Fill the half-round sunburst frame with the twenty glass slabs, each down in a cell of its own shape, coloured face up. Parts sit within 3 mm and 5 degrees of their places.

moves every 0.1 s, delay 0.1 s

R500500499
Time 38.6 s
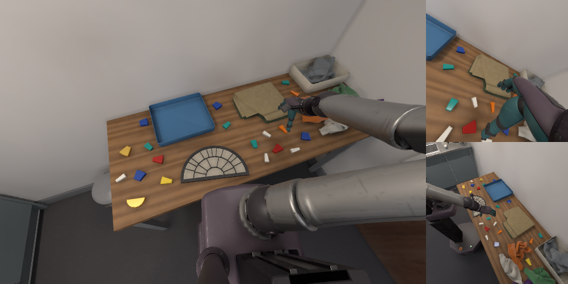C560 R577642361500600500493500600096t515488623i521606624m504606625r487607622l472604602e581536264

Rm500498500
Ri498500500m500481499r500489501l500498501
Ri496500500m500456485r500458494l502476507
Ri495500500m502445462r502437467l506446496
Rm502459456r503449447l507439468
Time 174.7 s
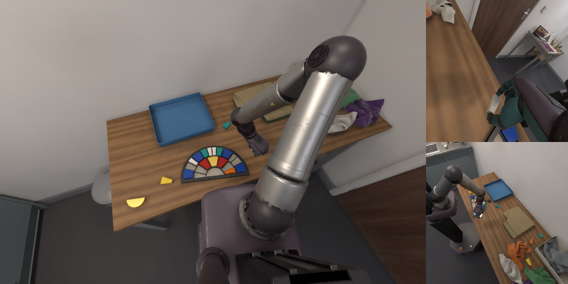C560 R552680341501600505587501450026t515519624i515576625m506545563r490542556l478541551e561552324

R469499498503453500500
R469500497502453500500
R469501496502453501500
R469504495502453501500
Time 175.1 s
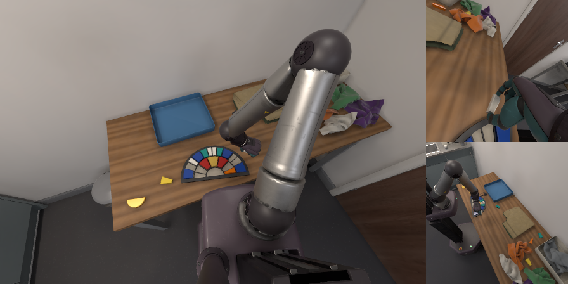C560 R542680341498600507600502500026t515519624i515576625m506545563r490542556l478541551e552549325

R470506495502453502500
R471510494502454502500e489507510
R472512493502456502500e493512514
R475513493502460502500
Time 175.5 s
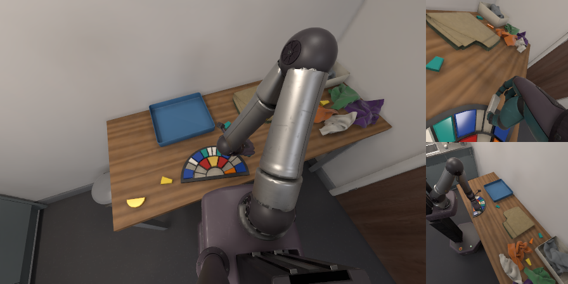C560 R532682340493600507588503548026t515519624i515576625m506545563r490542556l478541551e546549326

R479512493502466502500
R485510494501475502500
R489509495501483502500
R494506497500490501500
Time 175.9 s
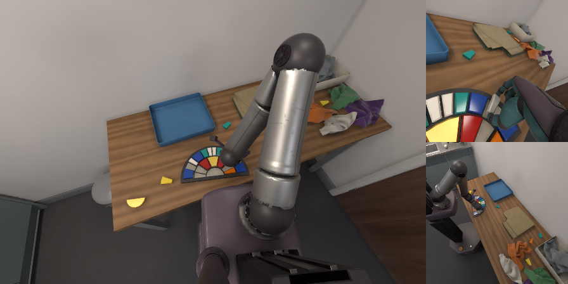C560 R526686338489599505565503576027t515519624i515576625m506545563r490542556l478541551e545554330

hold
hold
hold
hold
hold
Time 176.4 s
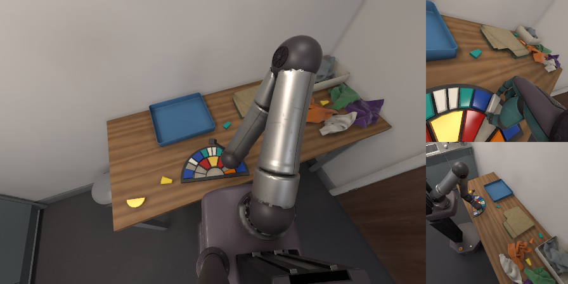C560 R525688338488599504560504580027t515519624i515576625m506545563r490542556l478541551e545556332

hold
R502500500
R502500500501500500500
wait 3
R501499499
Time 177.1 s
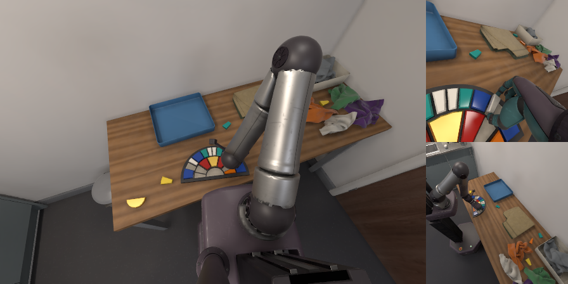C560 R525688338489599505560503580027t515519624i515576625m506545563r490542556l478541551e545556332

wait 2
R501504498500501500500
R502509498
R501511498
R501510499
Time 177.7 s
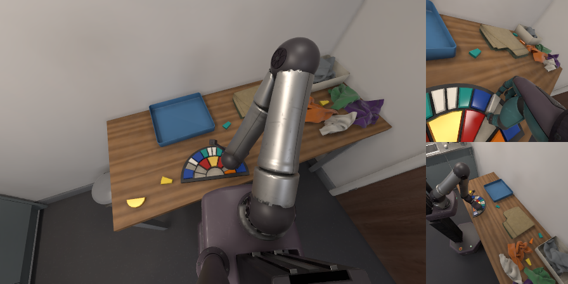C560 R525689338489599505561503579027t515519624i515576625m506545563r490542556l478541551e545557333

R502507498
R504504499499500499500
R503503500497500494500
R500502501495500489500
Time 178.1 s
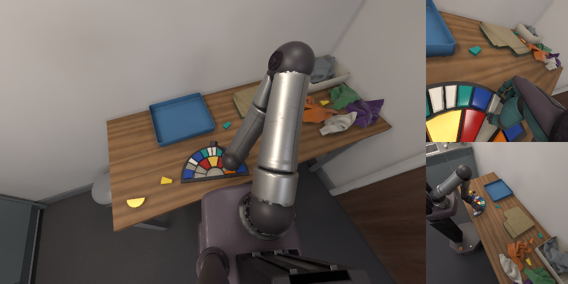C560 R526692338489599504561503579027t515519624i515576625m506545563r490542556l478541551e545561336

R498502501496501489500
R498501500t501512498i501490499r500501499
Rt500504500i500497500r500501500
Rt500499500i500501500r500499500
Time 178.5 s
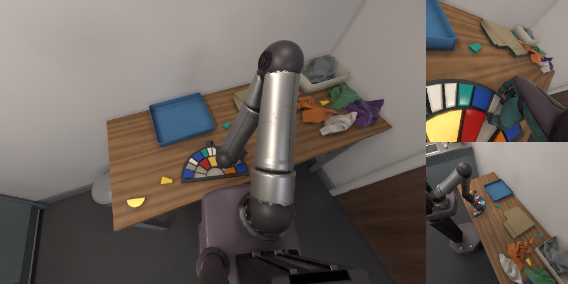C560 R526692338499600500562500579027t516518625i516575625m506545563r490542556l478541551e539560336

Rt500497500i500503500r500499500
Rt500495500i500505500
Rt500495499i500507500m500499505r500500503l500500503
Ri500507500m500498507r500499504l500499503
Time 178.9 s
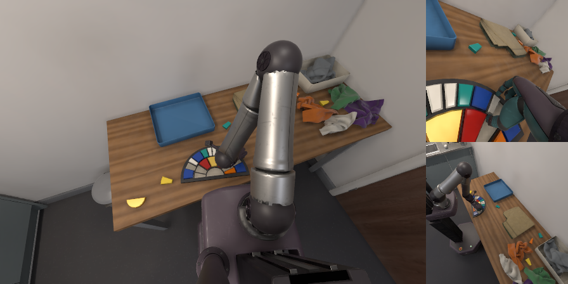C560 R526692338500600500562500579033t516514625i515579625m506545563r490542556l478541551e538561336

Rt500499500i500505500m500498508r500499507l501498506
Ri499500500m500500506l500499503
Ri500498500m500501504r500500504l500500503
Rm500501503r500500502l500500502
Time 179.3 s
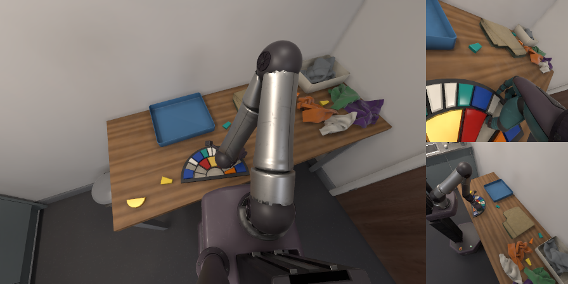C560 R526692338500600500562500579037t515511625i515584625m506543572r490540563l478539556e538561336

Rr500500502l501499503
Ri500499500r500500502l500500502
Rl500500501
hold
R500498499
R500490499
R500482499
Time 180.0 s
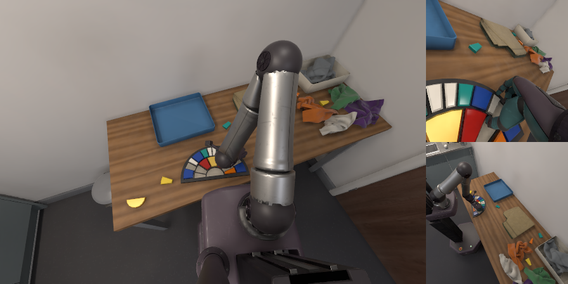C560 R526692338500600500562500579036t515511625i515582625m506544574r490540566l478539559e538560336

R501475499
R501473499e507470474
R501479499
hold
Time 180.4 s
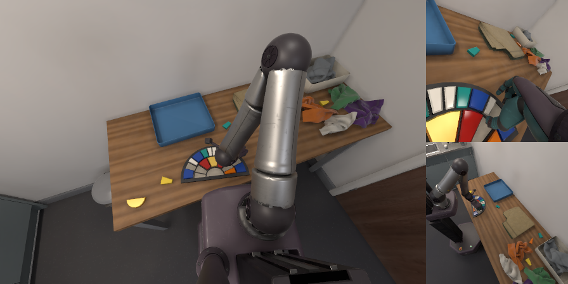C560 R525686338500600500562500579036t515511625i515582625m506544574r490540566l478539559e539553330

hold
hold
hold
hold
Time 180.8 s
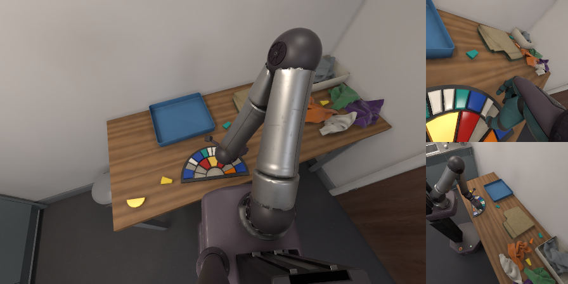C560 R525683338500600500562500579036t515511625i515582625m506544574r490540566l478539559e540550327

B501494500
B503484500
B506473499
B509462499
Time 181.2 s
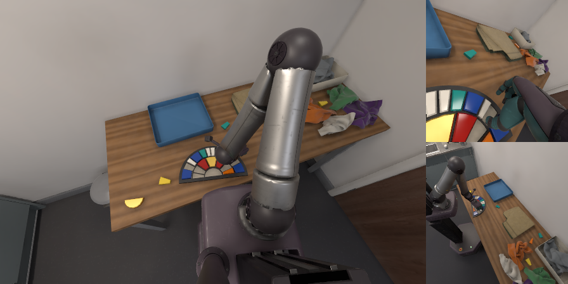C560 R526683338500600500562500579036t515511625i515582625m506544574r490540566l478539559e540550327

B511453499
B512446499
B513440499
B514436499
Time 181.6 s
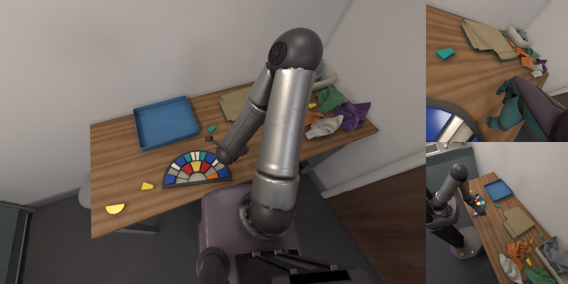C560 R526683338500600500562500579036t515511625i515582625m506544574r490540566l478539559e538550326

B514435499
B514436499
B513438499
B512442499
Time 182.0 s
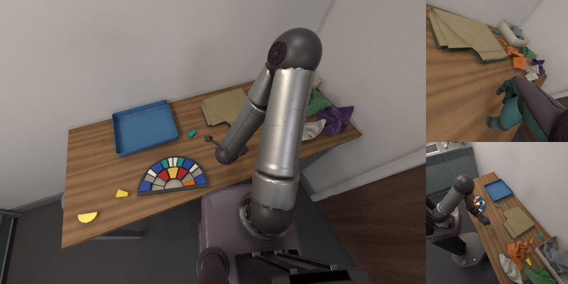C560 R525683338500600500562500579036t515511625i515582625m506544574r490540566l478539559e537550326

B511449499
B510457499
B508467499
B505477499
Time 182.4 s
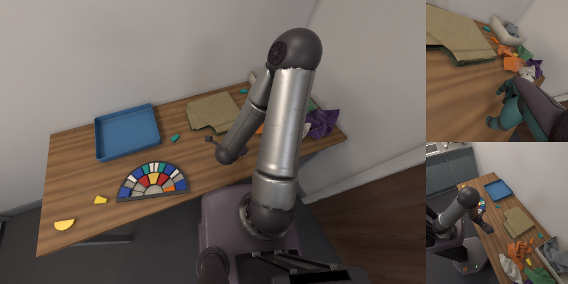C560 R525683338499600500562500579036t515511625i515582625m506544574r490540566l478539559e538550326

B502488500
hold
hold
hold
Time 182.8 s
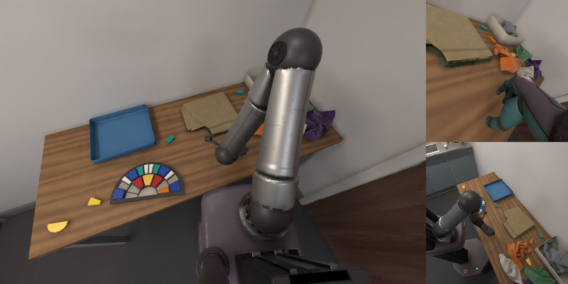C560 R525683338500600500562500579036t515511625i515582625m506544574r490540566l478539559e540550327

hold
hold
R503497506t500506500i500493500
R506493515t500511500i500488500
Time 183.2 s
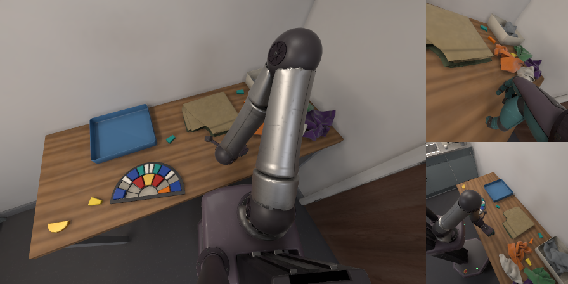C560 R525683338500600500562500579036t515512625i515581625m506544574r490540566l478539559e540550327

R510487528t500511500i500488500
R514483540t500509500i500495500
R518482554t500503500i500497500
R522484565i500498500
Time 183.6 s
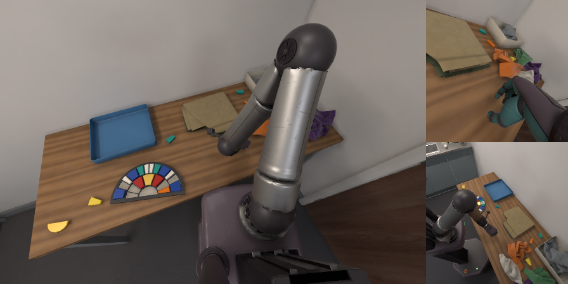C560 R528679347500600500562500579018t516524625i515570625m506543574r490540566l478539559e543546323

R525489574t500505499i501492499m500500499r500500499l501500499e517499496
R527493578t500504499i500497499m500501500l501500500e517507505
R528496580t499501500i499501500m500500501r500499500e516514513
R528498581m500500501r500500501e514518517
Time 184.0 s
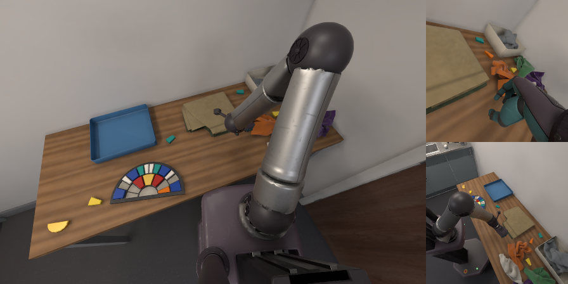C560 R536676370500600500562500579012t516527624i516565625m506544574r490540565l479539559e548544320

R528498581e513522520
R528499581t500499500e514526523
R527500581e515531525
R527502580
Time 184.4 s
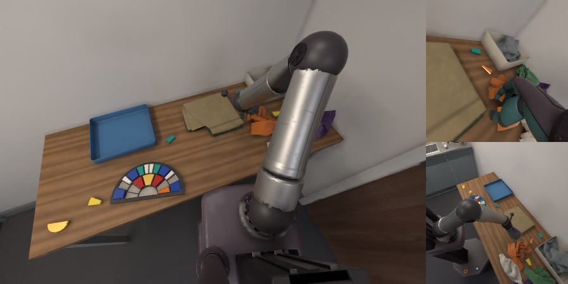C560 R544676395500600500562501579015t515526624i515568625m506544575r490540566l479539559e552551326

R526507577
R524513572
R520521560
R516525548
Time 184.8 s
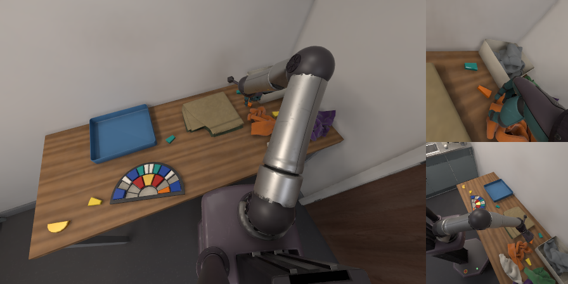C560 R552679419500600500562501579015t515525624i515568625m506544575r490540566l479539559e557563334

R511526532
R507523519
R503516508
hold
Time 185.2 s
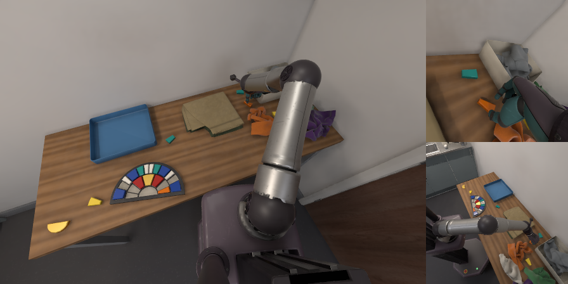C560 R556687430499600500562501579016t515525624i515568625m506544575r490540566l479539559e559576341

R500503500
hold
hold
hold
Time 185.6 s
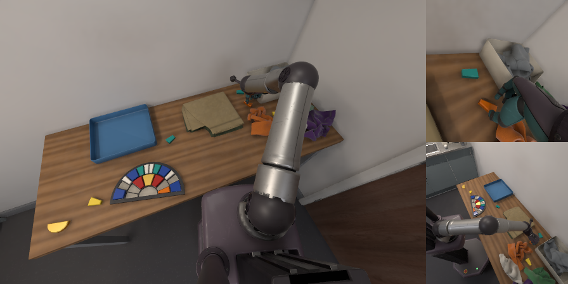C560 R556688430500600500562500579016t515525624i515568625m506544575r490540566l479539559e558578342

hold
hold
hold
R499499498
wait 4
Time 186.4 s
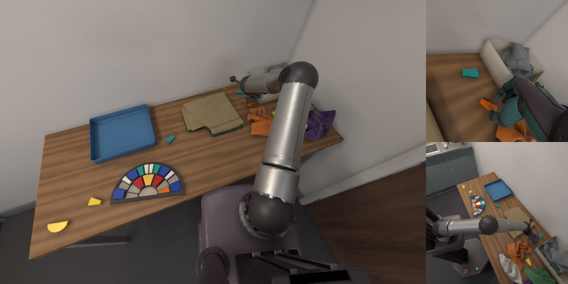C560 R556688430500600500562500579016t515525624i515568625m506544575r490540566l479539559e558578342

R499505499
R498510499
R498515499
R499515499t500501500
R500512499t501506499i501495499m500500499r500500499
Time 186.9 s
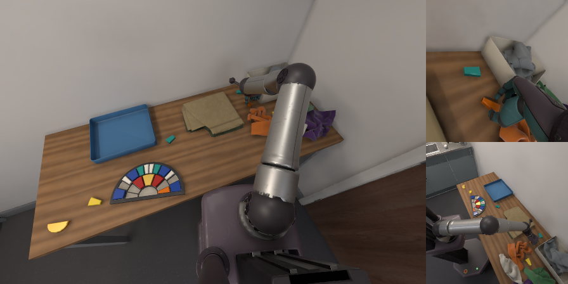C560 R555691430500600500562500579015t515525624i515568625m506544575r490540566l479539559e558579343

R501508499t500505500i500496500m500500499
R501505500t500504500i500496500m499500500
Rt500503501i500497501m500500501
R500501499t500503500i500496500
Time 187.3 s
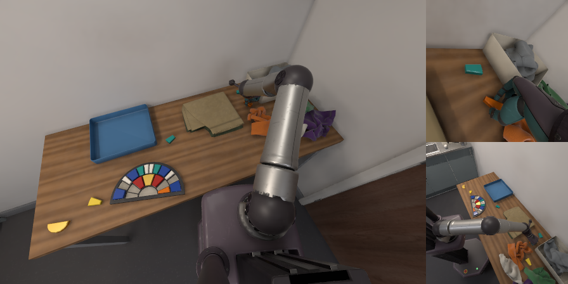C560 R555694430500600500562500579009t515530624i515564625m506543574r490540566l479539559e557582344

Rt500499500i500495500
R500498498t500504499i500496499
R500496499t500510497i501491497m500500498r500500499l500500499
R500489499t501516495i502488495m500500497r500500497l500500497
R498481497500498500500t501516495i502487495m500500497
